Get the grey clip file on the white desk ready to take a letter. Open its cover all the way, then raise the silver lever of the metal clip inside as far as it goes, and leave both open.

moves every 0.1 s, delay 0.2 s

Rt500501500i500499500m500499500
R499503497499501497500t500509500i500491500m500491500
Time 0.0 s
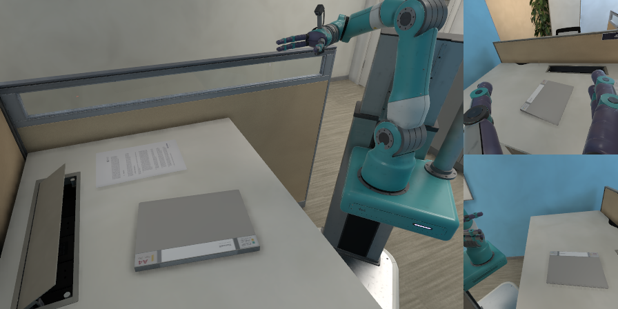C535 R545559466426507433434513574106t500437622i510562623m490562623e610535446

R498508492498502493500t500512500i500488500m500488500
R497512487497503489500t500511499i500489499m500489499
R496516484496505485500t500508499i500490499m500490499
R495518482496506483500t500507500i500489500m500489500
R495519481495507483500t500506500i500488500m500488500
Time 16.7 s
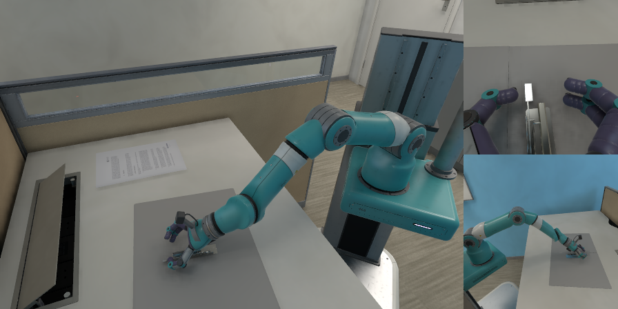C535 R460657372417556494485487598046t500470608i510530609m490530609e553584400

R500509501
hold
hold
Rt500506500i500496500m500496501
Rt500507500i500490500m500490501
Ri500493500
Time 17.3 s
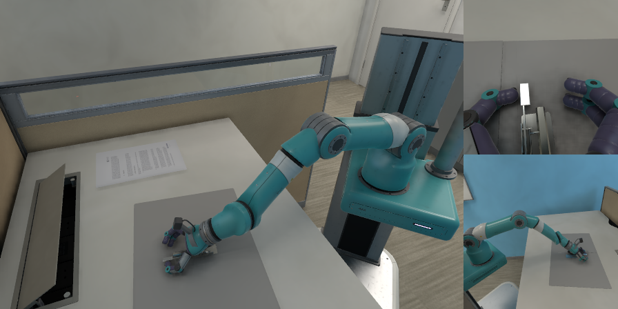C535 R458661373417555495485487598046t500470608i510530609m490529608e551589399

Rt500499500i500495500m500495501
Ri500496500m500495500
Rm500495500
hold
hold
R500508499
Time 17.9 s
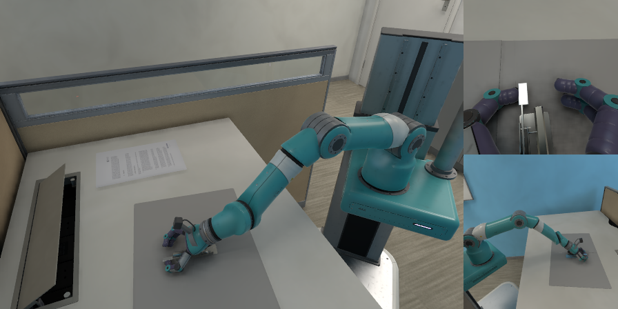C535 R458661373417555495485486598038t500471608i510519609m490527608e551589399

hold
Rt500502500m500500501
Rt500507499i500496499m500496500
Rt500511497i500493497m500492498
R500508500t500513495i500491496m500489497
R500508500499501499500
R499507501499503499500t500511497i500495499m500490499
R499507501499506500500
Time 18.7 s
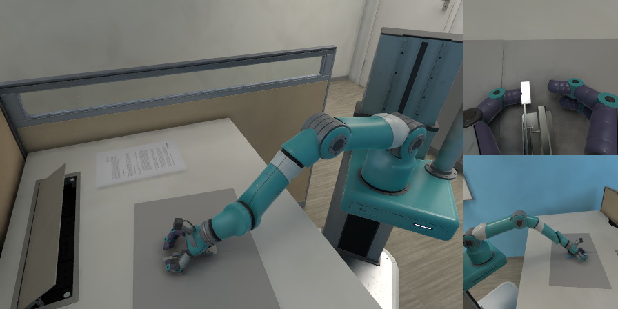C535 R458661372417556495485487598025t500478606i510512606m490524606e551589399

R499507499499507500500t500506498i500500501m500493501
R499507498499507499500t500503499i500503501m500495502
R499507498499507499500t500501500i500505502m500496503
R499507498499506500500t500499502i500505502
R500507498496501501500t500497502i500505502m500498504
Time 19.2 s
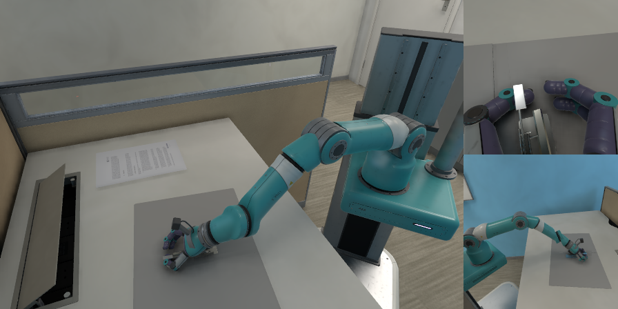C535 R458661374417556504496487599014t500486605i510511606m490519605e552592398

R500506498493496501500i500504501
R500505499489496501500t500497501i500503501m500499504
R500504499485497500500t500497500
R500504499483498500500t500498500i500502500m500500503
R499504500482499499500i500502500
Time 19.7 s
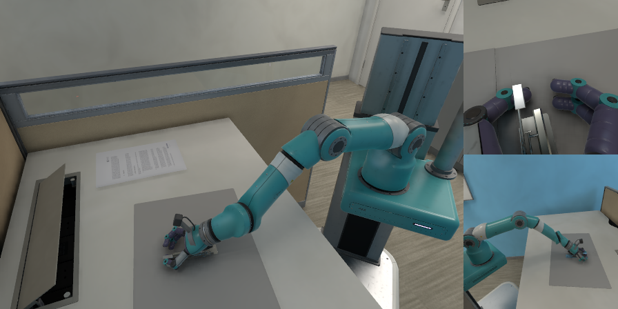C535 R458660374416554497495498600020t500483608i510516608m490518606e552590399

R499503500482499498500m500501503
R499503500482499498500
R499503500482498497500
R499503500482497496500t500501500i500498500
R499503500483496495500i500492500
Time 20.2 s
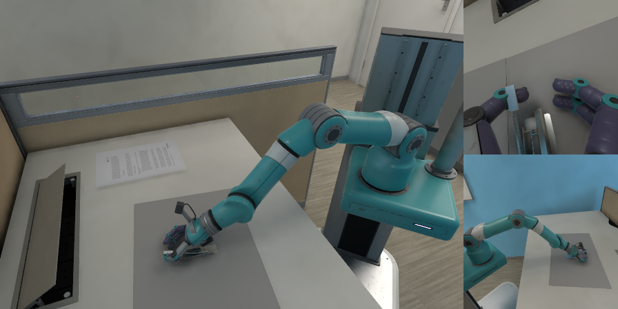C535 R458658374417552479493527596024t500481608i510518609m490519607e550586404

R500504500484496495500
R500506500489497497500
R500507499
hold
hold
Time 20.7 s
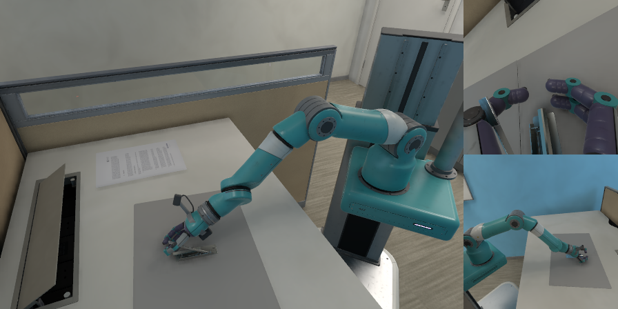C535 R458657374422551463490548587019t500480608i510511609m490516607e548584410

R502509499506500501500t500499501i500502502m500505503
R506510499513500502500t500494503i500511505m500510505
R511510498516500502500t500486506i500522507m500517507
R514509498517499502500t500484506i500523505m500522508
R514504497517499502500t500485504i500517503m500523507
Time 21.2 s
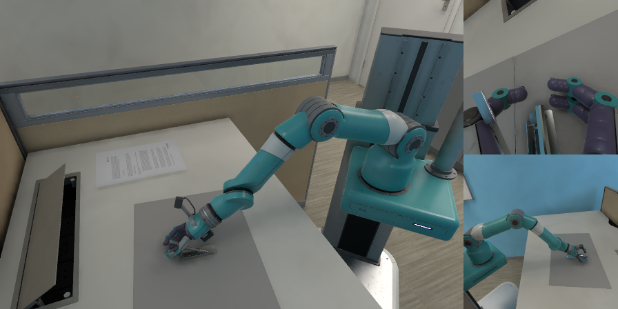C535 R460658374421553470488535593025t500477610i510516612m490516609e549583409

R512497496516500502500t500489502m500522505
R509485496511500502500m500520503
R506473498505499502500t500499500
R508464500502499502500t500503500m500499500
R510459499501499502500m500493500
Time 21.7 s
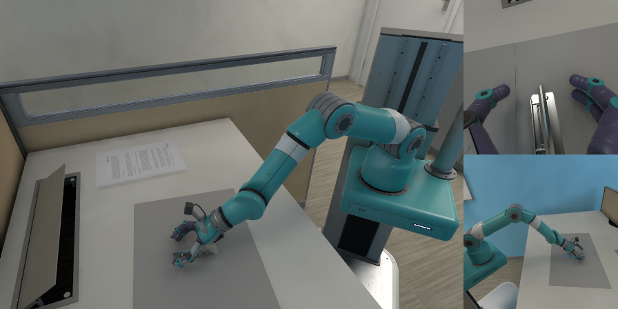C535 R466654373419556483485509599067t500459616i510537616m490543617e554578403

R513457500501499502500m500493500
R515458501502499502500m500495499
R518460502502498502500
R521461503502498501500
R525464505503498501500
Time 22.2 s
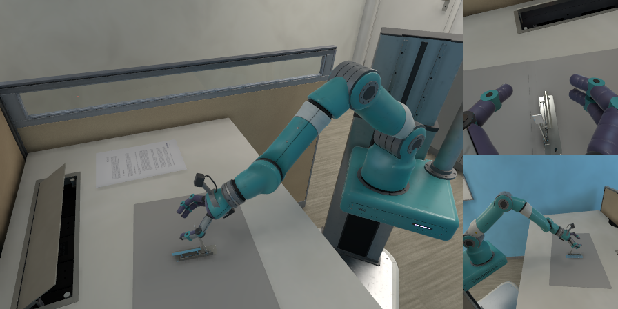C535 R472631373417553483483505598061t500462616i510537616m490537616e564562406

R527467506503498500500
R525474506503498500500
R521482505502498500500
R512491503
hold
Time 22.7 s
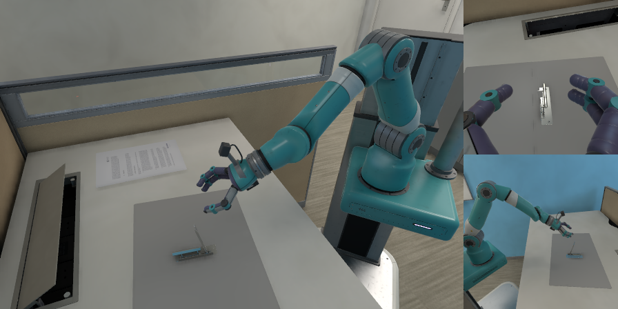C535 R486614376417552482479500598060t500462616i510537616m490536616e579547412

hold
hold
hold
hold
hold
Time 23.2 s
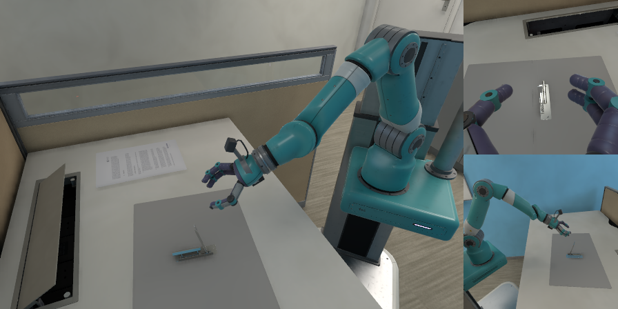C535 R488612376417553481478500598060t500462616i510537616m490536616e582545413

hold
hold
hold
hold
hold
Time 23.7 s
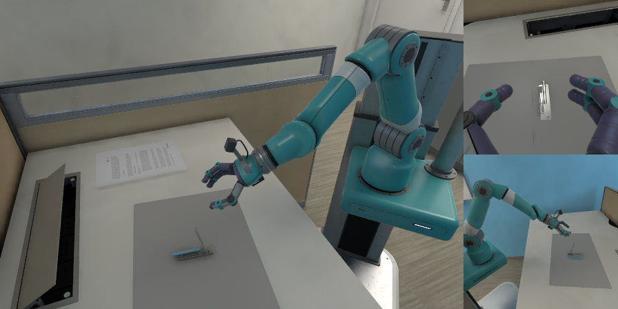C535 R488612376417553481478500598060t500462616i510537616m490536616e582545413

done
